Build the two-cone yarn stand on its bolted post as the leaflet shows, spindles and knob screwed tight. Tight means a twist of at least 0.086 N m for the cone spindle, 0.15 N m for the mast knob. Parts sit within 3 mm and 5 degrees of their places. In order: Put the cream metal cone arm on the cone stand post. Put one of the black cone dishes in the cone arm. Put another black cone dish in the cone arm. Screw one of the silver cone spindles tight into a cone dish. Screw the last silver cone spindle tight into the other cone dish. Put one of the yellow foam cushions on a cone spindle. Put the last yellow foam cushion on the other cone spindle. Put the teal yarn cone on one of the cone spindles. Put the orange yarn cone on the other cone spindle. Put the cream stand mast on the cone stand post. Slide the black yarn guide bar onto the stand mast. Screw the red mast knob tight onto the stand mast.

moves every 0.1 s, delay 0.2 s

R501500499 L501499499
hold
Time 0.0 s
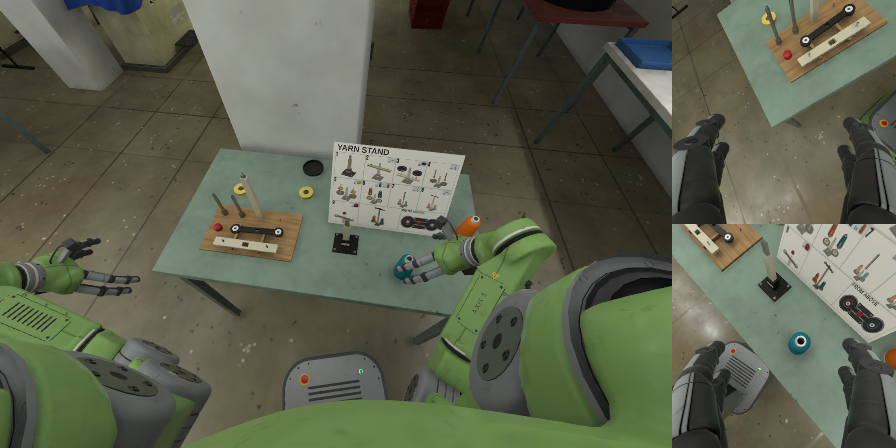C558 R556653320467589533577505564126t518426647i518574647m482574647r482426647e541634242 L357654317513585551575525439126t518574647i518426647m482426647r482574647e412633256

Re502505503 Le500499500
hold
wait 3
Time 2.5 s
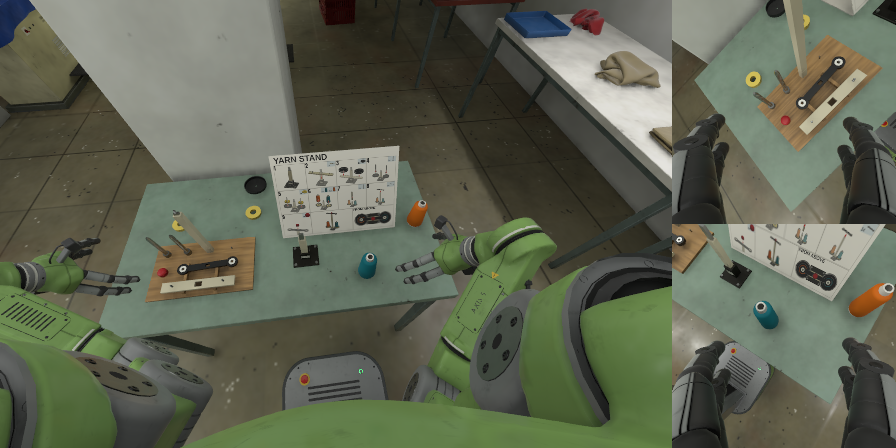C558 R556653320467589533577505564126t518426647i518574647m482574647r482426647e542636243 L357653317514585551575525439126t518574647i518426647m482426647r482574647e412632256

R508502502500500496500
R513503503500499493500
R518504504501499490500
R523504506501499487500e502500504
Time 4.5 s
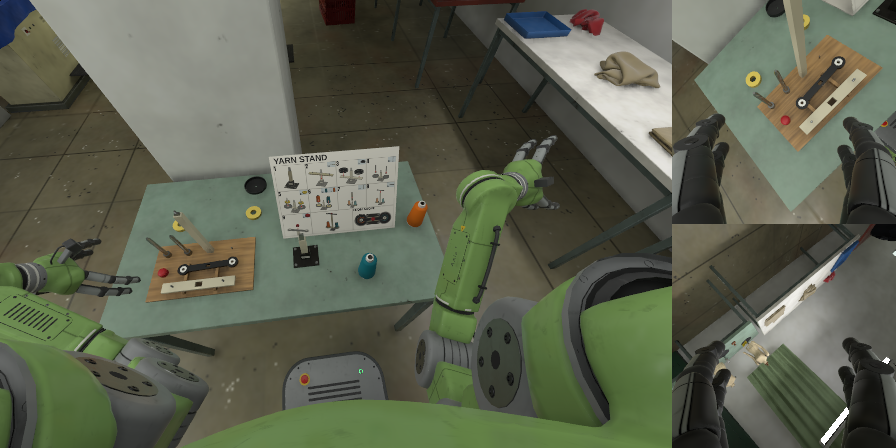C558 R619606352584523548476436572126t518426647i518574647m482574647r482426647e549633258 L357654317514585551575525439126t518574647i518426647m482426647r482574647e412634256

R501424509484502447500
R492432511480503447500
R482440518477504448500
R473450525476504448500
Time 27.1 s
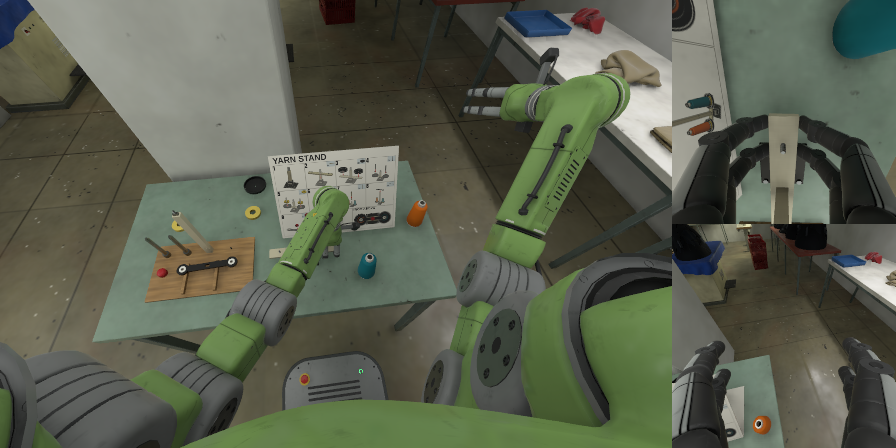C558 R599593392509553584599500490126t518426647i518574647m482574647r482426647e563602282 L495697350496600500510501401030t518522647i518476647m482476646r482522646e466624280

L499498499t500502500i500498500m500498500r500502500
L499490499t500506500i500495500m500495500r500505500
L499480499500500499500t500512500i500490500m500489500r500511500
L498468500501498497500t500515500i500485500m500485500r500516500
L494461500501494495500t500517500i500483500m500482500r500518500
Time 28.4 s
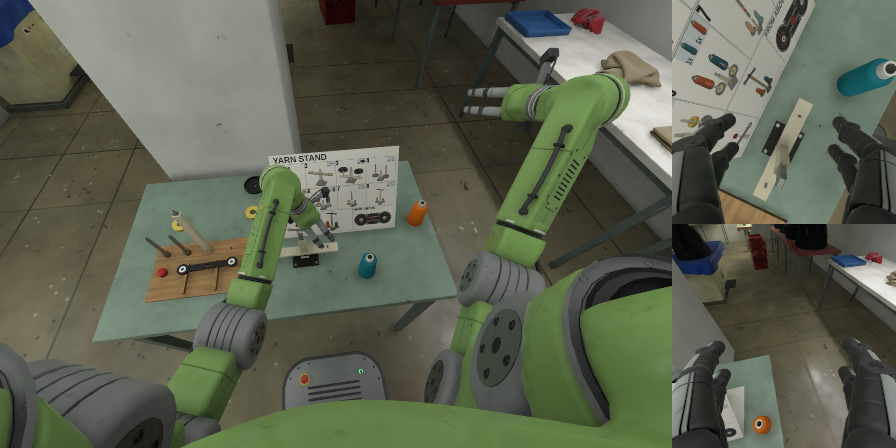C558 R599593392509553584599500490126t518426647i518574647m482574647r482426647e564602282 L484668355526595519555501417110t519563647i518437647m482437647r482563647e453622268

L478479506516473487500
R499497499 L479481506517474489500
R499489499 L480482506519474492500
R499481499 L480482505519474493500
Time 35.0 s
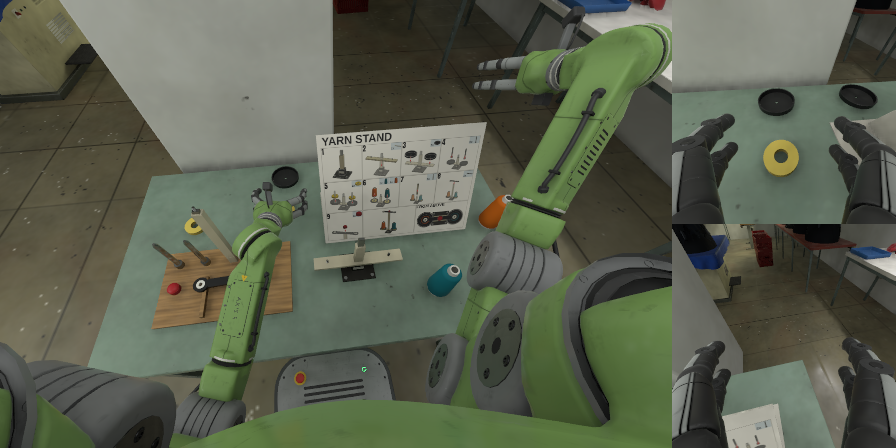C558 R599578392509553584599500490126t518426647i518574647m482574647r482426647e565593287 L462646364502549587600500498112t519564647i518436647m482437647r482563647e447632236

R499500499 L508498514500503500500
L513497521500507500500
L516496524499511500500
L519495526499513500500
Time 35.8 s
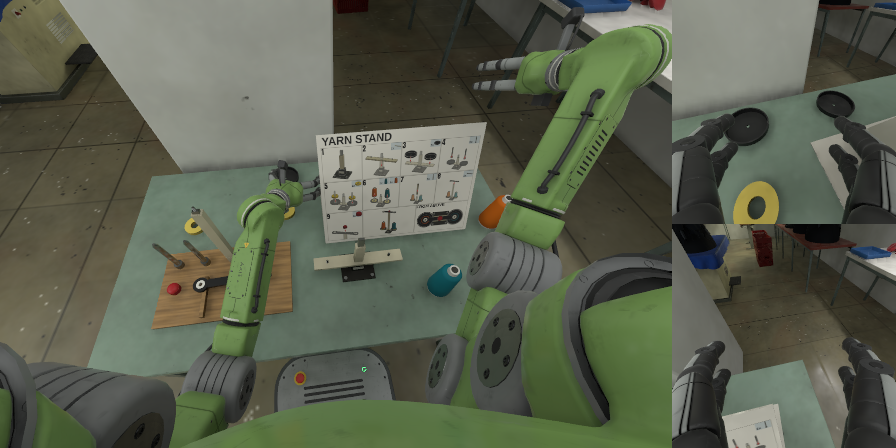C558 R599578392509553584599500490126t518426647i518574647m482574647r482426647e565594286 L474645380521550584597501475112t519564647i518436647m482437647r482563647e450631251

L520497523499518500500
L521498522499518500500
L522497522500517500500
L522498521500517500500
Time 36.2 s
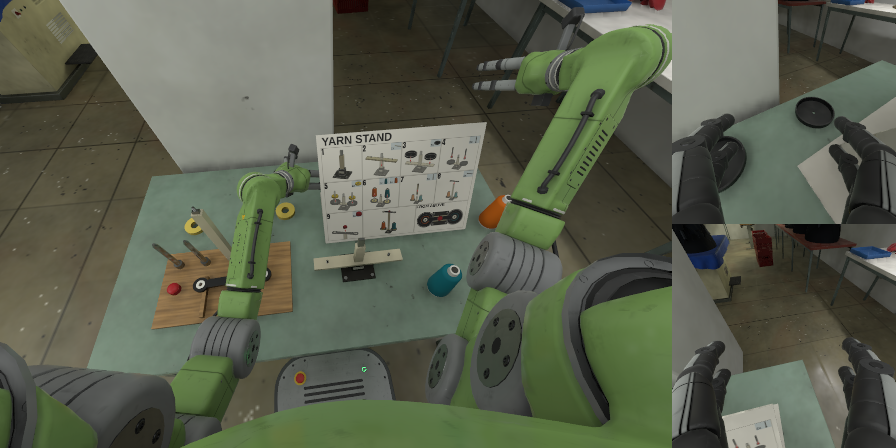C558 R599578392509553584599500490126t518426647i518574647m482574647r482426647e565594286 L484644390541551575588500452112t519564647i518436647m482437647r482563647e451628266

L522499520499518500500
L523500520499518500500
L524501518500517501500
L525503514500515501500
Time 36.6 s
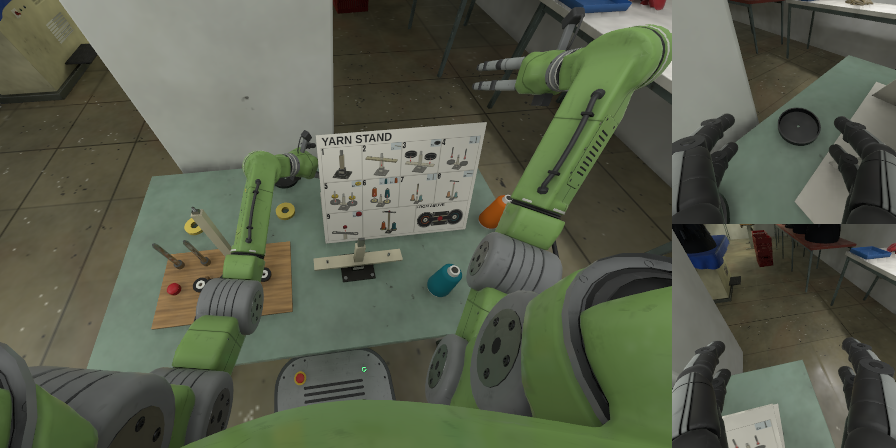C558 R599578392509553584599500490126t518426647i518574647m482574647r482426647e565594286 L496644401561552560570500429112t519564647i518436647m482437647r482563647e452620287

L524504510499513500500
L519505505500509500500
L514506500500505500500
L508504498500502500500
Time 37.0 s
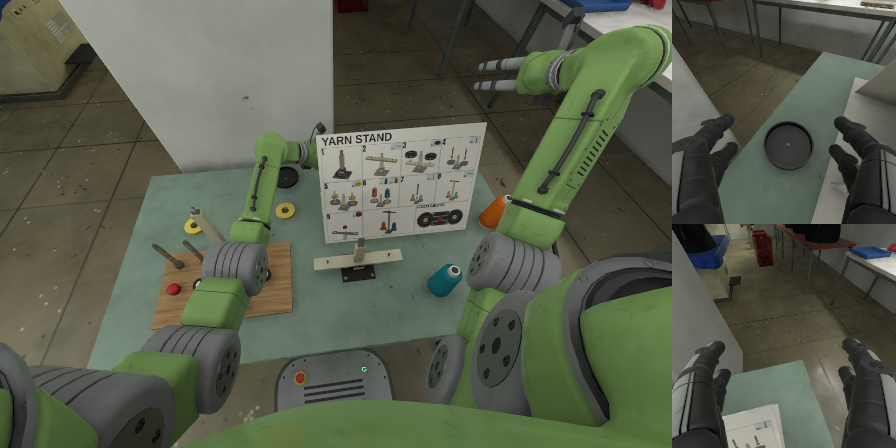C558 R599578392509553584599500490126t518426647i518574647m482574647r482426647e565594286 L505645405570553548556500417112t519564647i518436647m482437647r482563647e453614297

L502500498500501500500
hold
L499499499
L500500499
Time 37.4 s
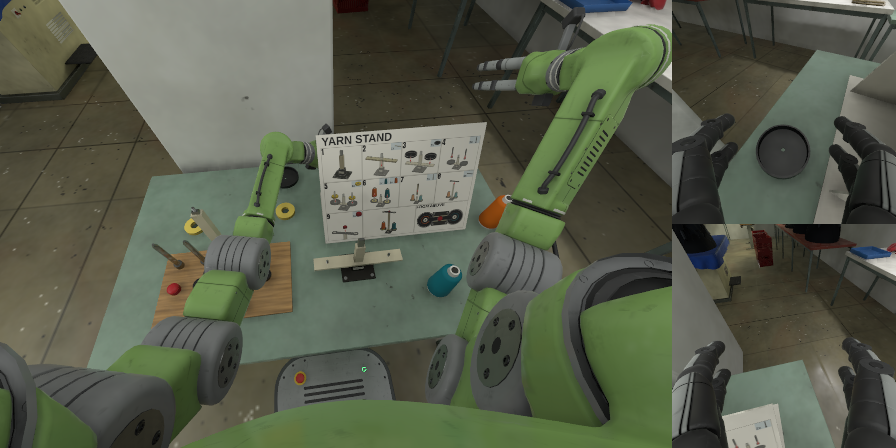C558 R599578392509553584599500490126t518426647i518574647m482574647r482426647e565594286 L508647405572553545553500415112t519564647i518436647m482437647r482563647e455612299

L502505500
L504510502
L506516504
L507521504
L507520504
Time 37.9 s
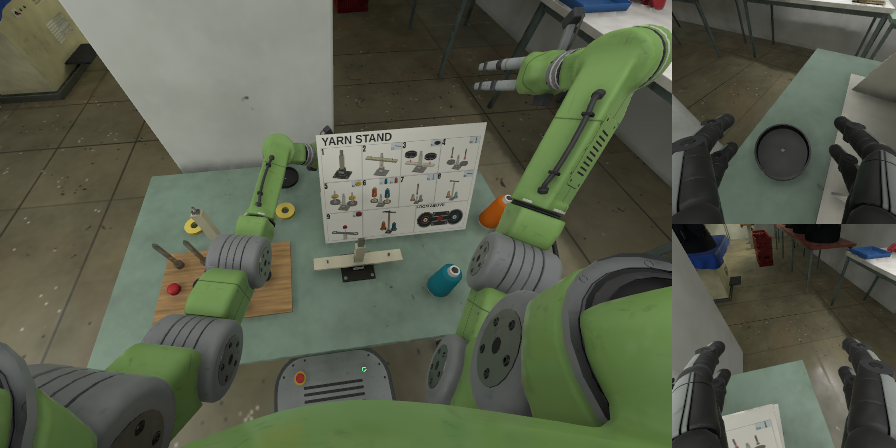C558 R599578392509553584599500490126t518426647i518574647m482574647r482426647e565594286 L509649406572553545553500415112t519564647i518436647m482437647r482563647e455612300

L506517503501500500500
L504512501
L502507500
L501502500
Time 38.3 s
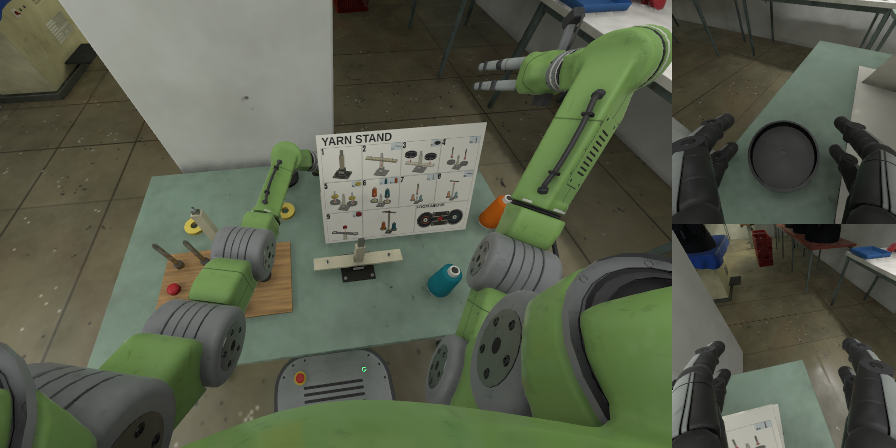C558 R599578392509553584599500490126t518426647i518574647m482574647r482426647e565594286 L513658408572553545553500415112t519564647i518436647m482437647r482563647e457611304

L500501499
hold
hold
hold
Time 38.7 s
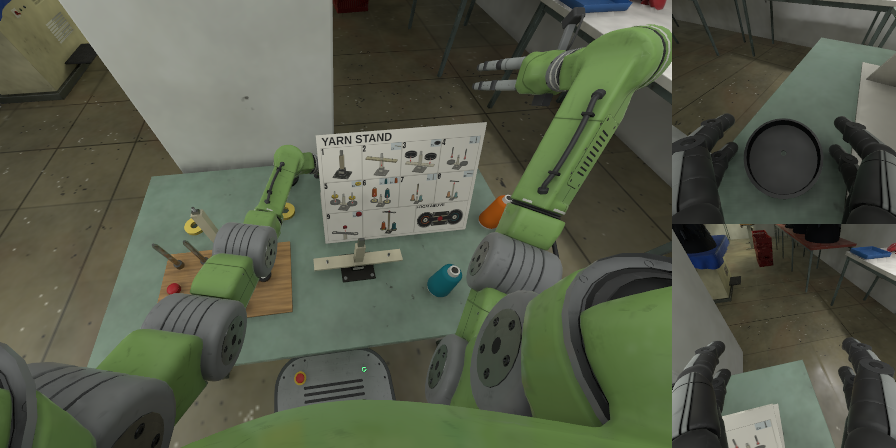C558 R599578392509553584599500490126t518426647i518574647m482574647r482426647e565594286 L514661408572553545553500415112t519564647i518436647m482437647r482563647e458610305

hold
hold
L499498499
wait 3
L499499498t500494500i500504500m500505500r500495500
L499499497t500488500i500510500m500510500r500490500
Lt500489500i500510500m500511500r500489500
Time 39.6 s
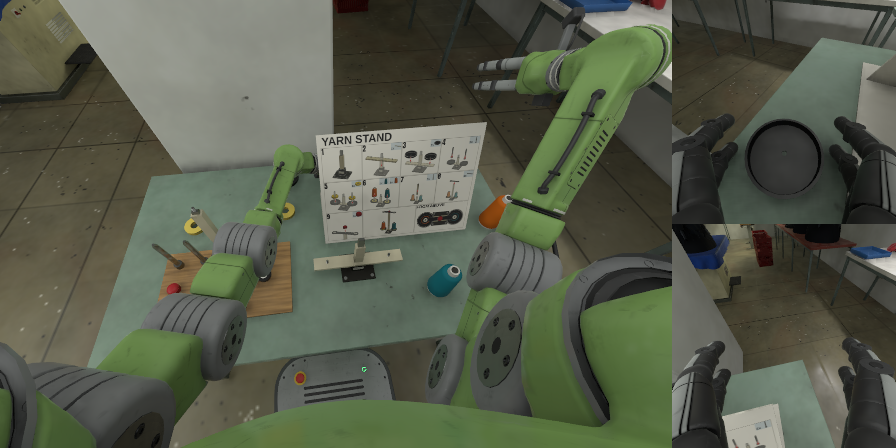C558 R599578392509553584599500490126t518426647i518574647m482574647r482426647e565594286 L513661408572553545553500415111t519564647i518437647m482437647r482563647e457610305

Lt500493500i500510500m500511500r500489500
Lt500496500i500509500m500504500r500496500
Lt500496500i500504500m500499500r500501500
Lt500495500i500504500
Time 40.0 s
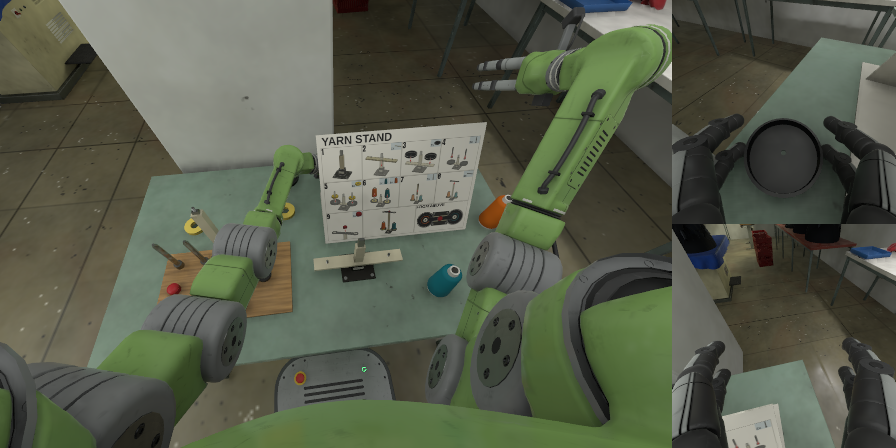C558 R599578392509553584599500490126t518426647i518574647m482574647r482426647e565594286 L513661408572553545553500415085t518551647i518450647m482447647r482552647e457611305

Lt500501500i500507500m500509500r500490500
Lt500493500i500520498m500524499r500476499
Lt500483498i500531494m500536495r500464495
Lt500481498i500529493m500539494r500461494
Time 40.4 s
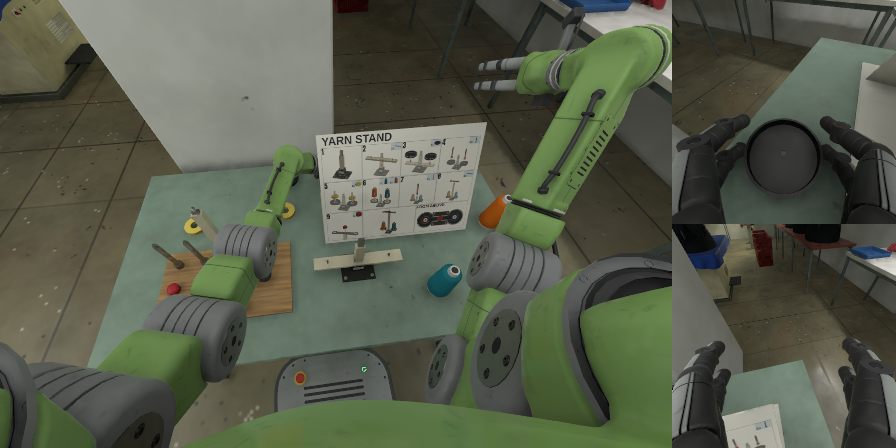C558 R599578392509553584599500490126t518426647i518574647m482574647r482426647e565594286 L513661408572553545553500415076t518548647i518456647m482448647r482551647e457611305

L499498499t500492499i500512498m500534496r500467496
L498490499t500513501i500473504m500506500r500495500
L496481498m500507500r500494500
L490471497500499500500m500508500r500493500
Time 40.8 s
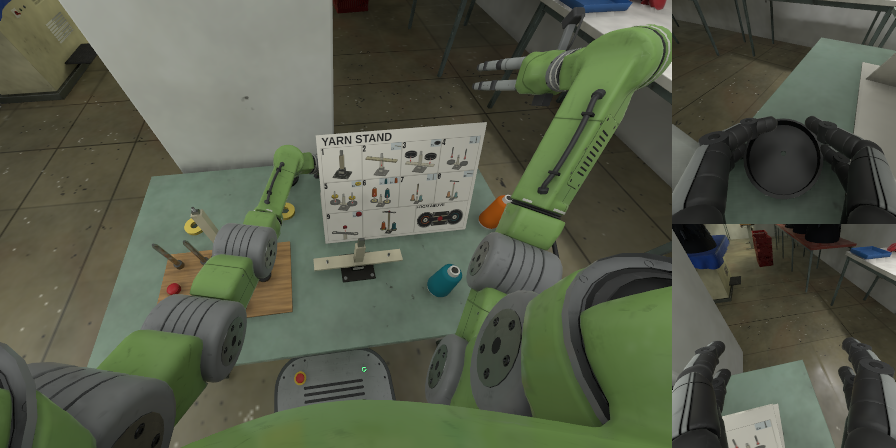C558 R599578392509553584599500490126t518426647i518574647m482574647r482426647e565594286 L513659408572553545553500415042t518535646i518478644m482449647r482551646e457611304

L484463496m500510500r500491500
L481458496500498500500m500511500r500490500
L480455496500497500500m500512500r500488500
L480454495500497500500m500513500r500487500
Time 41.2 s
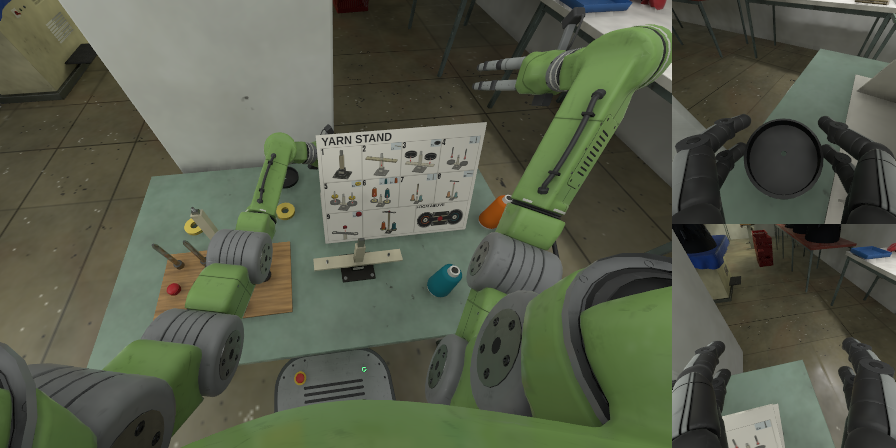C558 R599578392509553584599500490126t518426647i518574647m482574647r482426647e565594286 L507645407571553547555500417075t518545647i518455646m482449646r482552646e455611301

L481454495500497500500m500514500r500486500
L481454495500496499500m500515499r500485500
L482453495500496499500m500516499
L481454495500497500500m500517499r500483500
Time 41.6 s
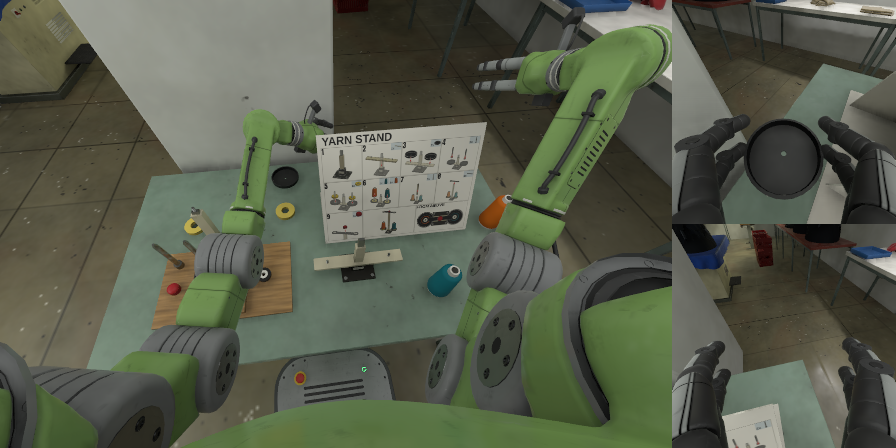C558 R599578392509553584599500490126t518426647i518574647m482574647r482426647e565594286 L499625406568553551560500420076t518546647i518454646m482449646r482551646e452607298

L481454495499497500500m500517500r500482500
L482457495499497500500m500518499r500481499
L482461495500497500500m500519499r500480499
L484469496500498500500m500520499r500479499
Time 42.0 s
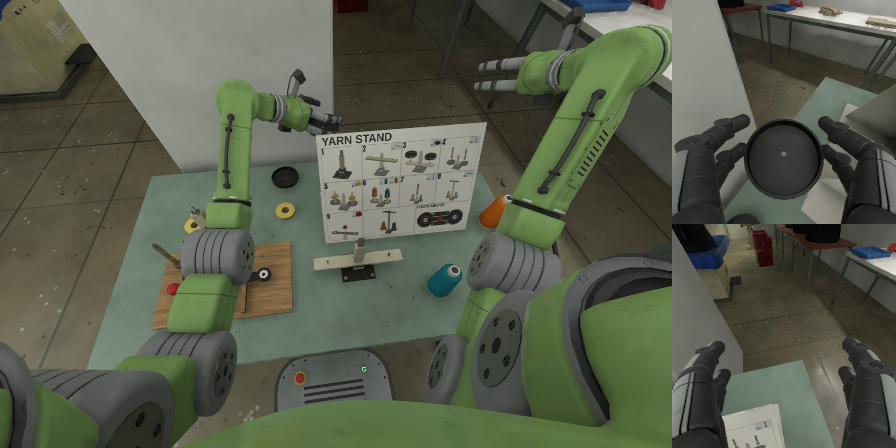C558 R599578392509553584599500490126t518426647i518574647m482574647r482426647e565594286 L492608404566553554564500423076t518546647i518454646m482449646r482551646e450603298

L488478496500499500500m500521499r500479499e495492503
L493488498m500522499r500478499e497497503
L497495499m500523499r500477499e499499502
Lm500524499r500476499e500499501
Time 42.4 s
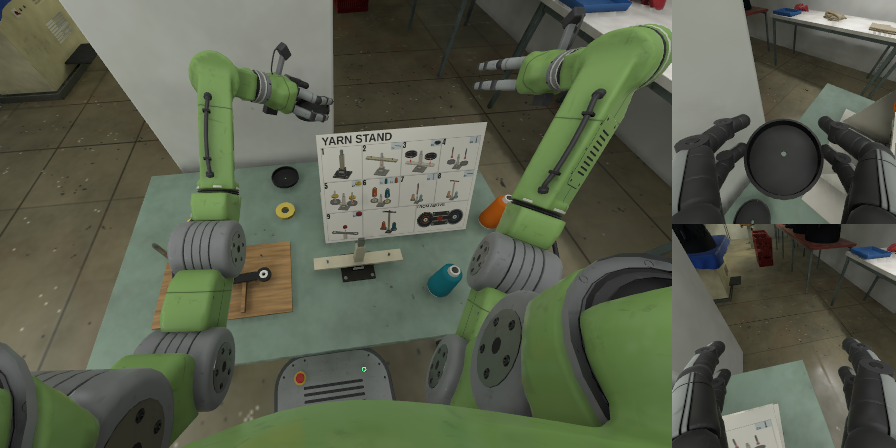C558 R599578392509553584599500490126t518426647i518574647m482574647r482426647e566593286 L486596403564553556566500425076t518546647i518454646m482449646r482551646e447597299

Lm500525499r500475499
Lr500474498
Lm500526498r500473498
Lm500527498r500472498 B498503500
Lm500528498 B493512500
Lm500529497r500471497 B485525500
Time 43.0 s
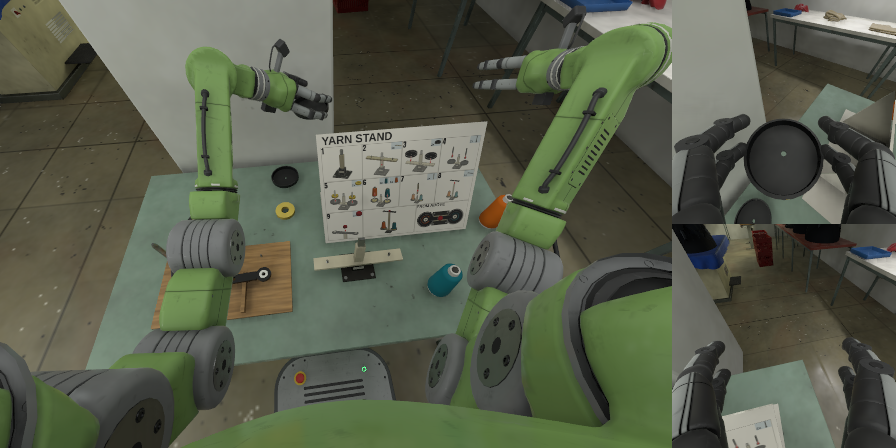C558 R599578392509553584599500490126t518426647i518574647m482574647r482426647e565593286 L486596403564553556566500425076t518546647i518454646m482449646r482551646e447597299

Lm500530497r500470497 B478536500
Lm500531497r500469497 B473544500
Lm500532497 B470549500
Lr500468496 B469549500
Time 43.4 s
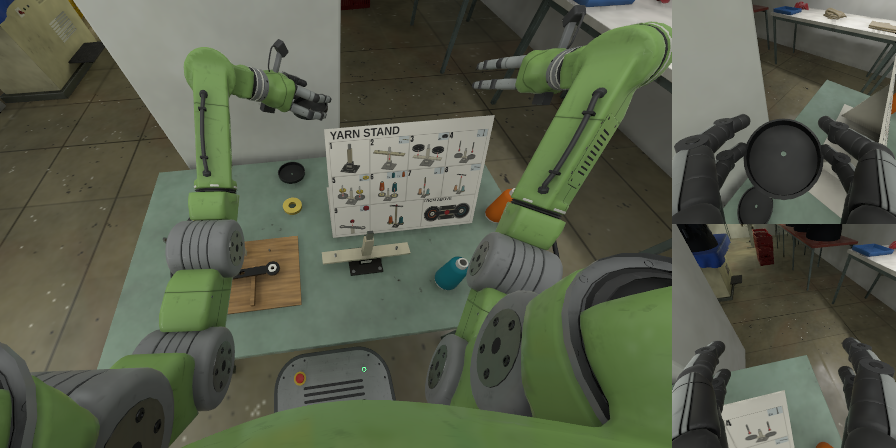C559 R598578391509553584599500490126t518426647i518574647m482574647r482426647e561593283 L485596402564553556566500425076t518546647i518454646m482449646r482550646e443597295

Lm500533496r500467496 B472545500
Lm500534496r500466496 B477538500
Lm500535496r500465496 B483528500
Lm500536495 B491515500
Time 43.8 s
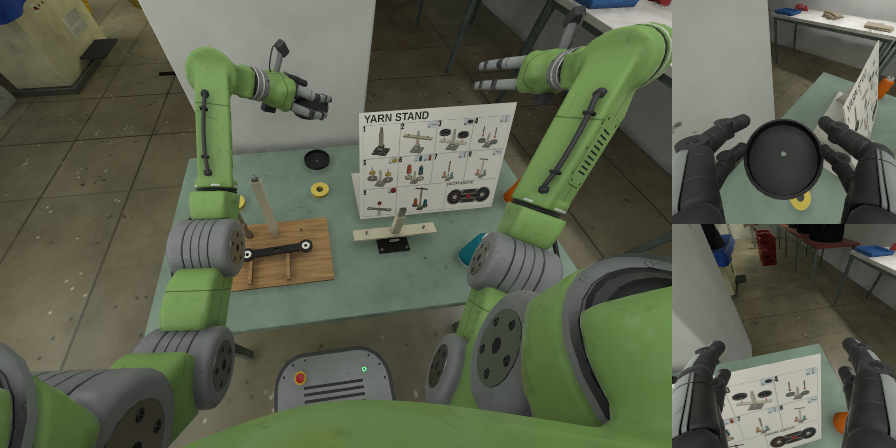C558 R599577392509553584599500490126t518426647i518574647m482574647r482426647e565593286 L487596404564553556566500425076t518546647i518454646m482449646r482550646e446597299

Lr500464495
Lm500537495r500463495
Lm500538495
Lm500539494r500462494
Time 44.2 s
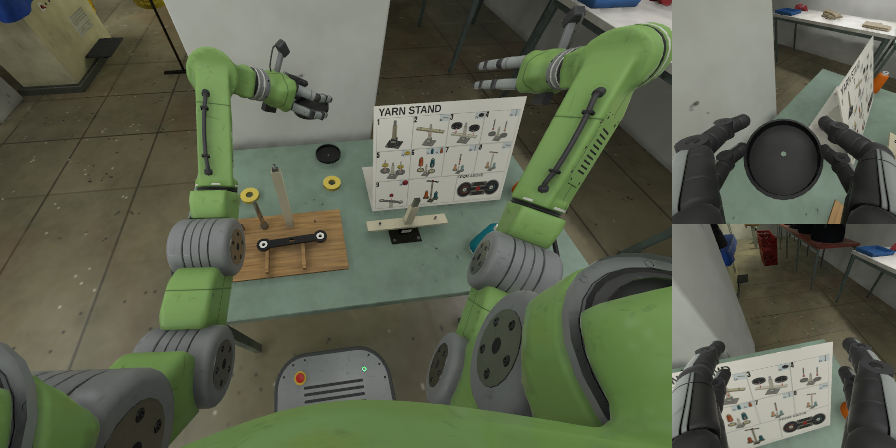C558 R599577393509553585599500490126t518426647i518574647m482574647r482426647e567593287 L487596404564553556566500425076t518546647i518454646m482449646r482550646e449597300

Lm500540494r500461494
hold
Lm500541493r500460493
Lm500542493r500459493
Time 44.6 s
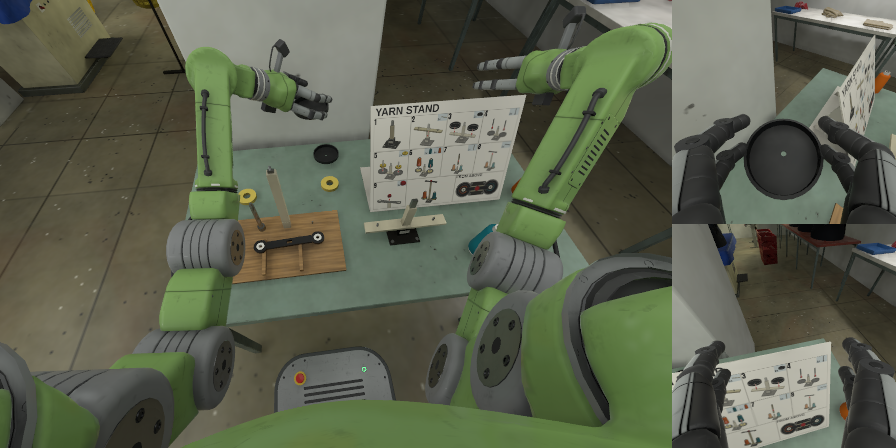C558 R599578392509553584599500490126t518426647i518574647m482574647r482426647e565593286 L486596403564553556566500425076t518546647i518454646m482450646r482550646e447597299

R501500500 Lm500542492
Lm500543492r500458493
Lr500457492
Lm500544492
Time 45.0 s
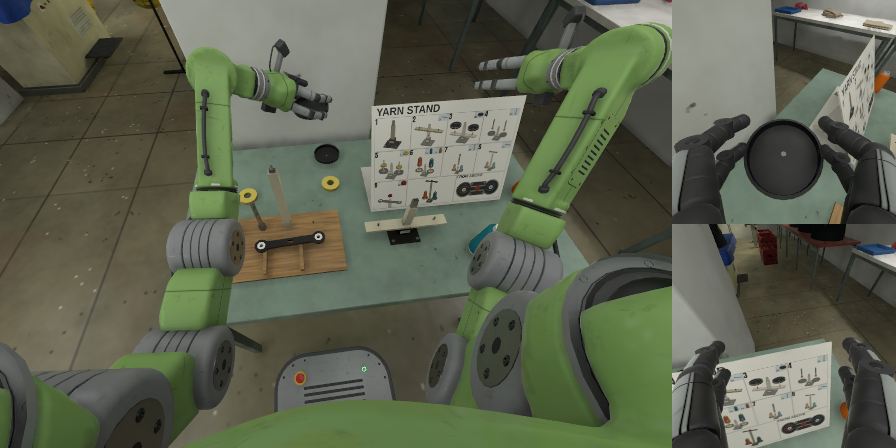C558 R599578392509553584599500490126t518426647i518574647m482574647r482426647e565593286 L486596403564553556566500425076t518546647i518454646m482450646r482550646e447597299

L501499495t500504500i500496500m500540494r500460494
L505499489
L512501480500501500500
L519505471500502500500
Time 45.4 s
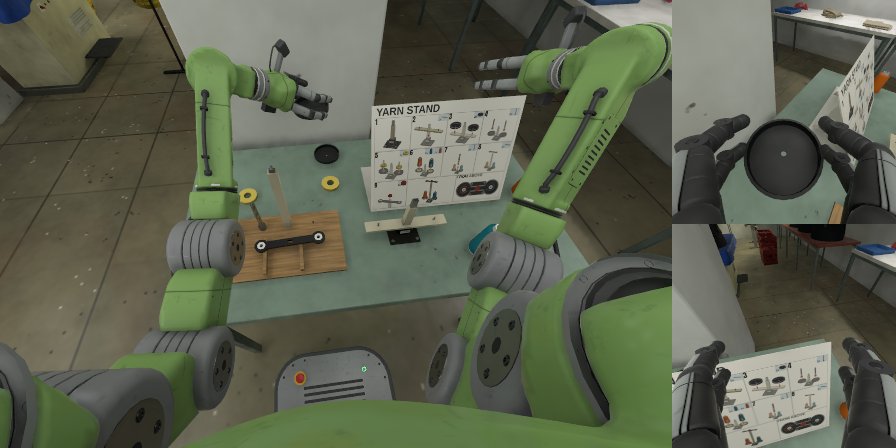C558 R599578392509553584599500490126t518426647i518574647m482574647r482426647e566593286 L487596403564553556566500425077t518547647i518453646m482450646r482550646e447597299

L525510463500503500500t500501500
L530517457500504500500
L533522455500506500500
L534526455500507499500
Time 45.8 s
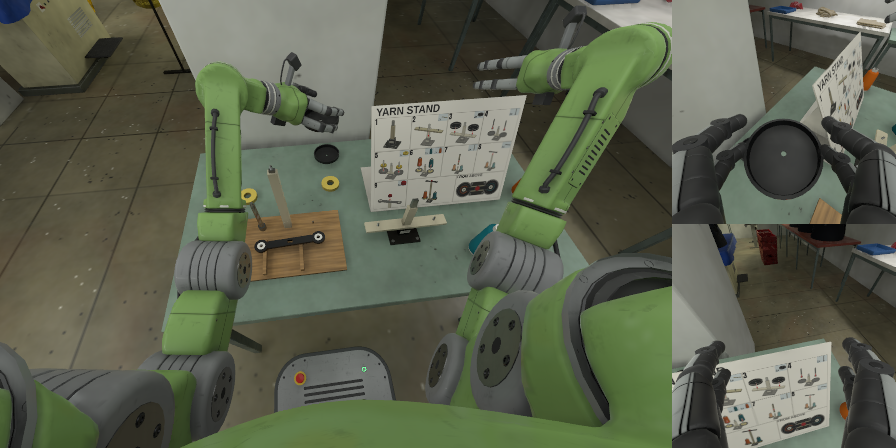C558 R599578392509553584599500490126t518426647i518574647m482574647r482426647e566593286 L496599389565553554564500423083t518550647i518451646m482450646r482550646e451606286

L534529457500507499500
L534532458500507500500
L533534459500507500500
L532537460500507499500
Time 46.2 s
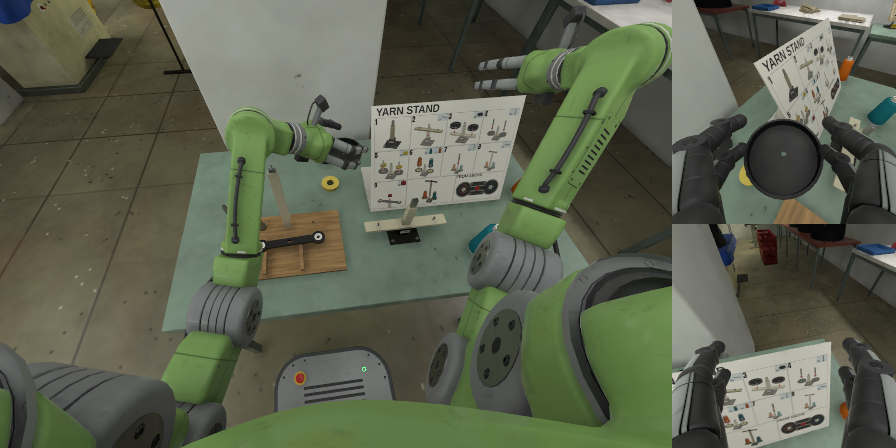C558 R599578392509553584599500490126t518426647i518574647m482574647r482426647e565593286 L511611370570552549557501418084t518550647i518451646m482450646r482550646e454616271

L530537463500507499500
L527536467500506500500
L522535473500505500500
L515532480500504499500
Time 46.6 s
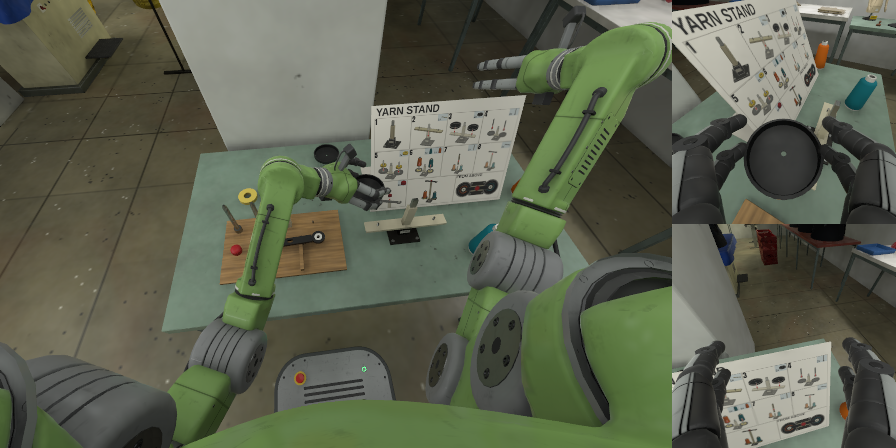C558 R599578392509553584599500490126t518426647i518574647m482574647r482426647e565593286 L523625355574552543550501413084t518550647i518451646m482450646r482550646e455622261

L509526487500503499500
L504519493r500461495
L501512497
hold
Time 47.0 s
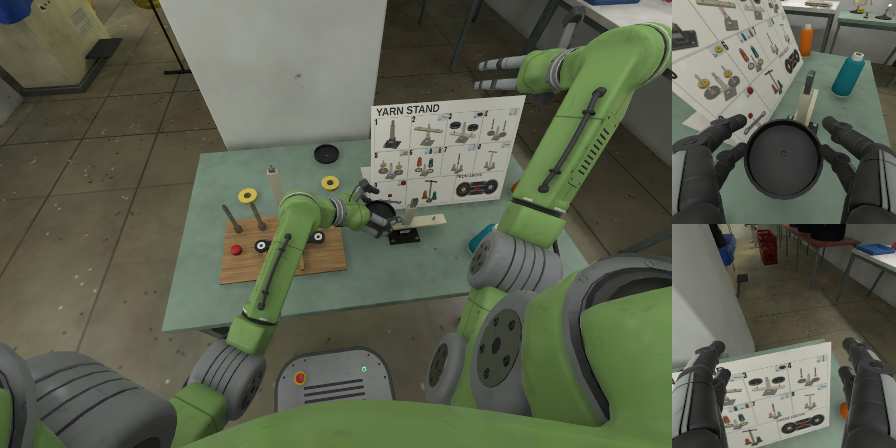C558 R599578392509553584599500490126t518426647i518574647m482574647r482426647e565593287 L531640346576552538544501410084t518550647i518451646m482450646r482550646e454628253

hold
L499499499
hold
L499500500
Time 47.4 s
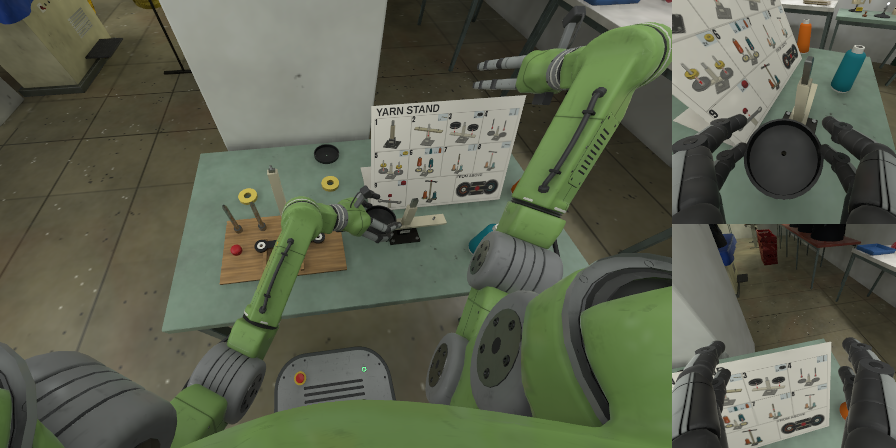C558 R599578392509553584599500490126t518426647i518574647m482574647r482426647e565593286 L531642346576552538544501410084t518550647i518451646m482450646r482550647e453628253

L499501500499500501500
L500502500
L500503500r500460494
L499504499
L499505499
